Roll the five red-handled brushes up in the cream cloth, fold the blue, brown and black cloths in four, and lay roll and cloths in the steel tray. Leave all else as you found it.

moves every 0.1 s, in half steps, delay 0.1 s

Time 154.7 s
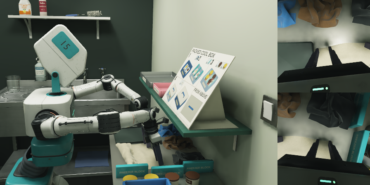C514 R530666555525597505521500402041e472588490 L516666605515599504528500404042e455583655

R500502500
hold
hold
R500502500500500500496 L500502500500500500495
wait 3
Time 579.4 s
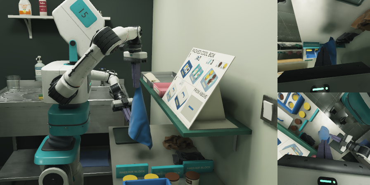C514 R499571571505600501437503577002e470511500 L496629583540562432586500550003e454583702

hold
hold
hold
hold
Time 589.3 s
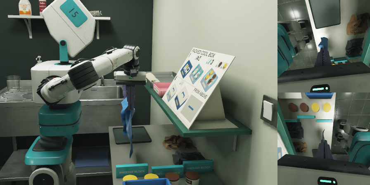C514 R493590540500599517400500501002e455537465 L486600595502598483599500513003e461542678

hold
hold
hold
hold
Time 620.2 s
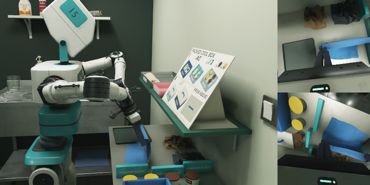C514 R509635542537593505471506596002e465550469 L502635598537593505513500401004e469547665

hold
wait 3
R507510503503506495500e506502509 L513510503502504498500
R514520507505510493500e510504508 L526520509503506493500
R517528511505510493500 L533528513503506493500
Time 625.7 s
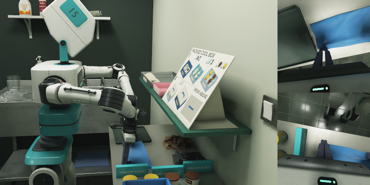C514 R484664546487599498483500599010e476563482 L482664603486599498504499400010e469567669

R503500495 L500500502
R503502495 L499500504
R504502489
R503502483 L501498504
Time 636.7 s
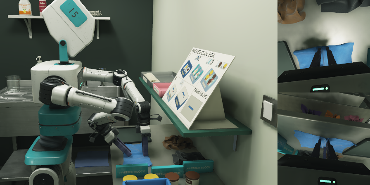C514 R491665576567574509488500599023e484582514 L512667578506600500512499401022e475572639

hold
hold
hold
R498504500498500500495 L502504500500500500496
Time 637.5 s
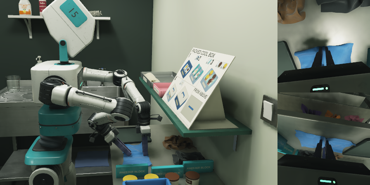C514 R491665576567574508488500599014e484582515 L512667578506600500512500401014e475572639

hold
L500502500500500500497
hold
R500504500500500502497
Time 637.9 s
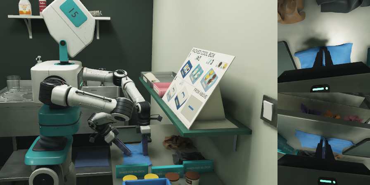C514 R491665576567574509487500599010e484582514 L512667578505600500512500401008e475572639

hold
L502504500500500500497
L502504500500500500506
L500502500500498500490
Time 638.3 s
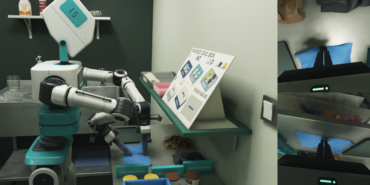C514 R491665576567574509487500599005e484582514 L512667578505600500512500401006e475572639

hold
hold
hold
hold
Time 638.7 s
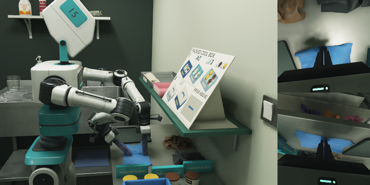C514 R491665576567574509487500599005e484582514 L512667578505600500513500401002e475572639

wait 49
R498500498 L502498502
R498492498 L502490502
R498484498 L502482500
R498480500 L500478500
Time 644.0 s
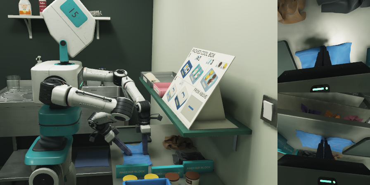C514 R491663576566574509487500599005e484582514 L512665578505600500513500401002e475572640

R500478500500500500495 L500478500
R500478498 L500480500
R500480498 L500480498
R498480500e503480505 L500480498
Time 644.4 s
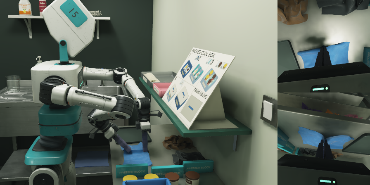C514 R491659576566574509487500599004e485579513 L512661578505600500513500401002e475569641

R498484500e503482505 L500484500
Re500496502
R500498500
R500500500
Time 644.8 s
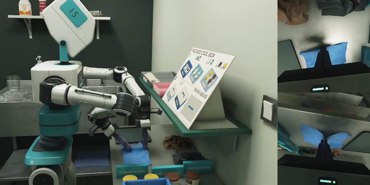C514 R491656576566574509487500599003e485576513 L512658578505600500513500401002e475567641

hold
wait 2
R498490500 L500488500
R498478500500498500500 L498476502500498500500
R498468500 L496468503
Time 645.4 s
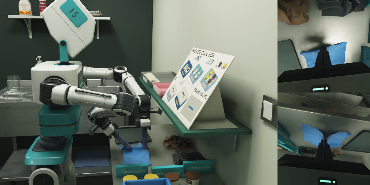C514 R491655576566574509487500599003e485576513 L512656578505600500513500401002e475567641

R496464501498498500500 L496464501500498500500
R496460501498498500500 L498460502500498500500
R496458501500496500500 L496458503500496500500
R496456501 L496456503
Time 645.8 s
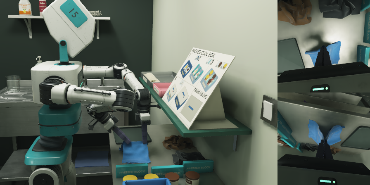C514 R490645576566574511484500599003e485570511 L511647579506600500516499401002e475561644

R494456501500498500500e502468498 L496456503502498500500
R494458501500498500500 L495458505500498500500
R494462501498496500500 L493460508500496500500
R495464505496488499500 L492464512496488499500
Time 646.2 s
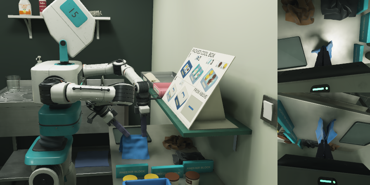C514 R489636576566574512482500598003e485564509 L510638580506600500518499402002e474556646

R492464512491482496500 L492466518491480498500
R490466519489478496500 L488466531489478496500
R489466527489476496500 L484466540489478496500e483470565
R488466531489476496500 L483466546489476498500
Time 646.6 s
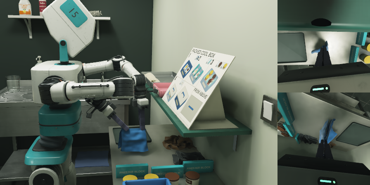C514 R487629579566574516469507595003e485559510 L508631585509599495531493405002e473552654

R488466531489478496500e497462523 L484466550489476498500
R490468531489478496500e496462519 L484466550489478496500
R492466532489476496500 L486464550489478496500
R496462529491476496500 L487462548493476497500
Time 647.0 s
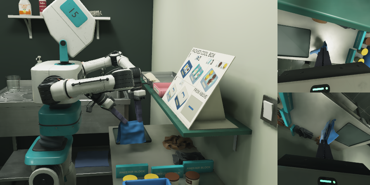C514 R485622586565573521454516587003e484551514 L504624595513598488546484413002e467547670

R498460529495476495500 L489460545495474497500
R500456531495474497500 L491458545495474495500
R502454530495474497500 L492454549495476495500
R505454532495476495500 L492452549495476495500
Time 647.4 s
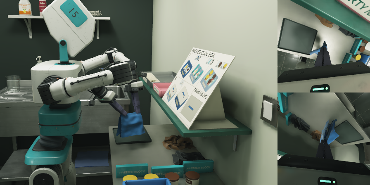C514 R484613593562572530439522576003e483544513 L501614605519597487561478424002e459543682

R505454532495476495500e487468486 L491456547495476497500
R506458527495476495500 L491460543495474497500
R505462523495474495500 L492462539495474495500
R504470520495474495500 L494468532497476495500
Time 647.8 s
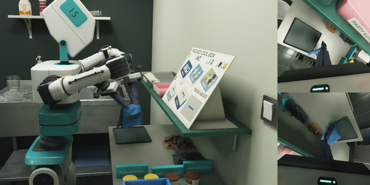C514 R485603599559571538427527563003e480538510 L499605615525596486573472438002e450540691

R503476516495478495500 L497478523497478496500
R502488508497486496500 L499488513498486498500
R500496502
L500500500500498500500
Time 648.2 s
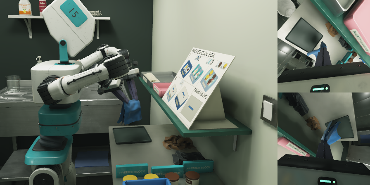C514 R486599602556570544420531551003e479536505 L498601619529595488580469448002e445539695

hold
hold
hold
hold
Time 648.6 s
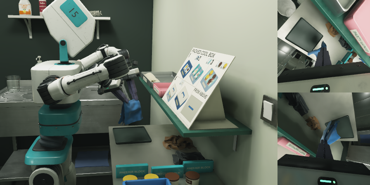C514 R486599602556570544420531552003e479536505 L498601619529595488580469449002e446538695

hold
hold
hold
hold
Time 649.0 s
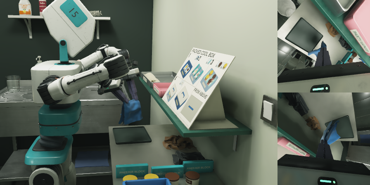C514 R486599602556570544420531552003e479536505 L498601619529595488580469449002e446538695

hold
hold
hold
hold
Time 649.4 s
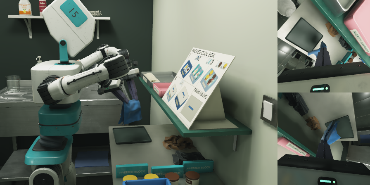C514 R486599602556570544420531552003e479536505 L498601619529595488580469449002e446538695

hold
hold
hold
hold
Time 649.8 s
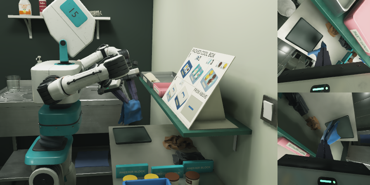C514 R486599602556570544420531552003e479536505 L498601619529595488580469449002e446538695

hold
R503486505498494498500 L502484508499494496500
R506470511497490495500 L503468516496490493500e478486511
R505458515496488493500 L502458520496488493500
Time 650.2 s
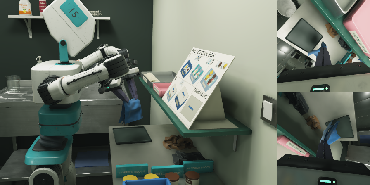C514 R487597603555570545419532549003e479536505 L499598620531594488581467451002e445538695

R506452517496488493500 L501452522496488493500
R508446517496486493500e483472495 L501446524496488493500
R510442518496486493500 L501444526496486493500
R510440520496488493500 L502440528498486492500
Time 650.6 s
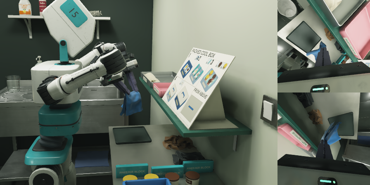C514 R488586607555568548417538540003e476531504 L499588625537592488583461459002e439535698

R510438520496488493500 L504438528496488493500
R513438522496488491500 L506436527496488493500
R513436522496488491500 L505436525498486492500e478482505
R514438519496488493500 L507438523498486492500e480478500
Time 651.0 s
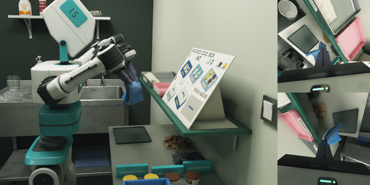C514 R491573611554566551416545531003e473527504 L499574631544589489584455468002e434533701

R514438518496488493500 L508440521496488491500
R518438517496492489500 L512438518496494489500
R520436516495498485500 L514434518495498487500
R522432518497500484500e480466523 L520430518497500484500
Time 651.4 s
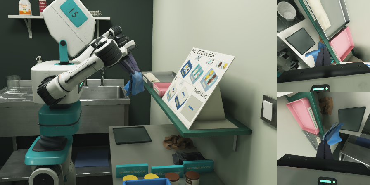C514 R494559615555564553418551524003e471523505 L501560635551586490582449475002e430530701

R524428517497500484500 L526428519496500482500
R528432515495500485500 L532432516494498483500
R532438514495500485500 L536438515495498485500
R535448513496500482500 L538448515497500484500
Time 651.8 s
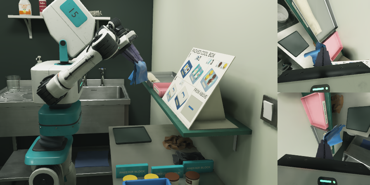C514 R500544619562559551424561522003e468517510 L507545639560579487576438478002e428528701

R537460511496500482500 L539458512496500482500e496498501
R545472509496502482500 L547470511494500483500e496502503
R553480509494502483500 L553478509494500483500
R561484510494500481500 L561484510494500481500
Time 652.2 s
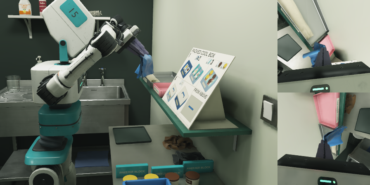C514 R509536622570552549432571520003e466514514 L516537641569571484568429480002e428528701

R563488507494500481500 L563486509494500481500
R555492507496500482500 L555490509494500481500
R542494506496500482500 L542492507496498482500
R523496503 L523494503498498488500
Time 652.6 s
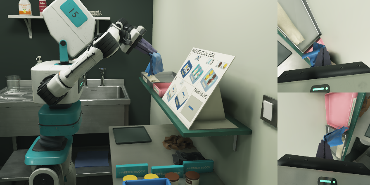C514 R521534624576545547442580517003e468516518 L529534644578560482557420483002e430531702

R506498499499500496500 L506498501
R500500498
hold
hold
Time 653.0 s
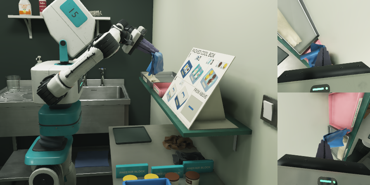C514 R523533624577542547445582517003e468516518 L531534644580557482555418483002e430532702

hold
hold
hold
hold
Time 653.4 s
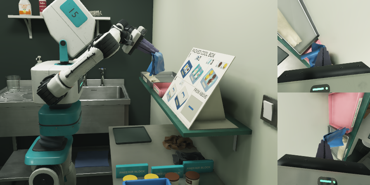C514 R523533624577543547445582517003e468516518 L531534644580557482555418483002e430532702

hold
hold
hold
hold
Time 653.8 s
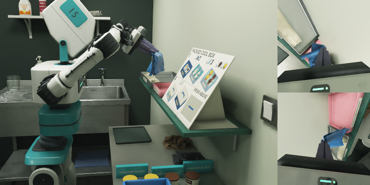C514 R523533624577543547445582517003e468516518 L531534644580557482555418483002e430532702

hold
hold
hold
hold
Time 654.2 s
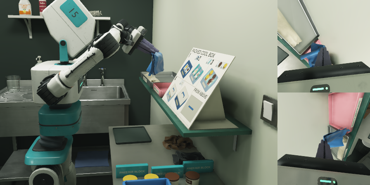C514 R523533624577543547445582517003e468516518 L531534644580557482555418483002e430532702

hold
hold
hold
hold
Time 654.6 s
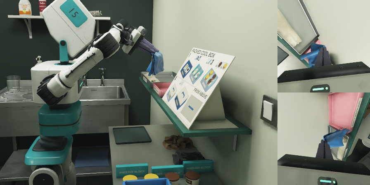C514 R523533624577543547445582517003e468516518 L531534644580557482555418483002e430532702

hold
hold
hold
hold
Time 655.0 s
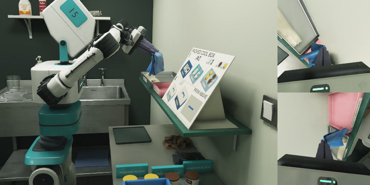C514 R523533624577543547445582517003e468516518 L531534644580557482555418483002e430532702

B503500507
B507500521
B512500537
R501502504 L501502506 B517501551
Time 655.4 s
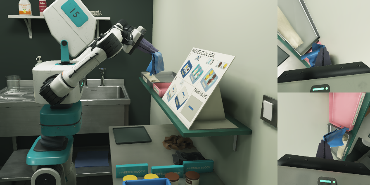C514 R523533629575542550444582514003e471516520 L530534649581557485556418486002e428532703

B520501561
R501500504 B522501568
L498500502 B523502570
B523502567
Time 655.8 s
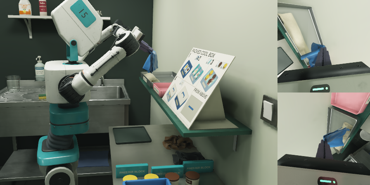C514 R519533659563543565442582502003e493516543 L521534680582557503557418498002e409532711

B520501561
B516501552
L500498498 B512501539
L500498498 B508500523
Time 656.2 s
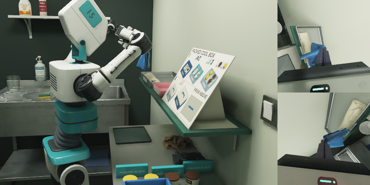C514 R512533679553543574443582494003e503516558 L512534700581557515557418506002e397532713

R501500496
R503500493 L503500495
L501498496
hold
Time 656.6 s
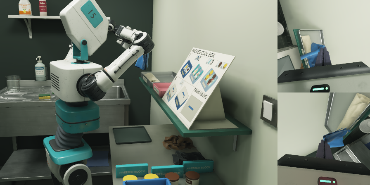C514 R511533681551542575443582492003e506516562 L510534702580557517557418508002e394532714

hold
hold
hold
L500500500
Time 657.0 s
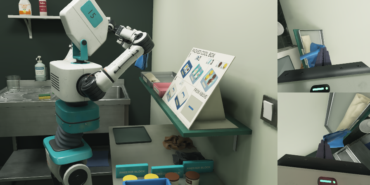C514 R511533681551542575443582492003e506516562 L510534703580557517557418508002e395532714

hold
hold
R500500500
hold
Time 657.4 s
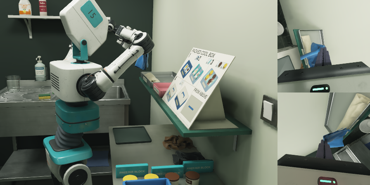C514 R511533681551542575443582492003e506516562 L510534703580557517557418508002e395532714

hold
hold
hold
hold
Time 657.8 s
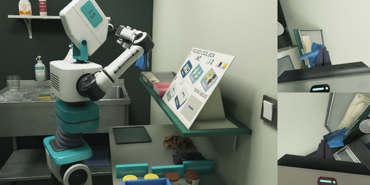C514 R511533682551542575443582492003e506516562 L510534703580557517557418508002e395532714

hold
hold
hold
hold
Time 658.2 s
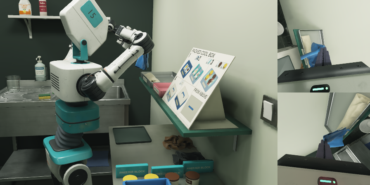C514 R511533682551542575443582492003e506516562 L510534703580557517557418508002e395532714

hold
hold
hold
hold
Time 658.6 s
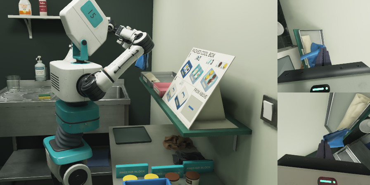C514 R511533682551542575443582492003e506516562 L510534703580557517557418508002e395532714

hold
hold
R515502505501500494500 L516500507501500494500
R531502512502500489500 L532502514502500489500
